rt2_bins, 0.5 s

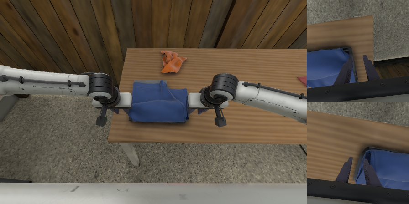R 457 -187 837, 29 1 -96, 1 100 1, 35. L 458 142 838, 29 0 -96, 0 100 0, 35. Base. Head 0 55. Camera 143 0 1352, 58 0 -81, 0 -100 0

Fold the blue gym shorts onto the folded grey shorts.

0 126 91 182 127 129 128 169 126 167 181 127 129 128 169 128 128 128 128 128
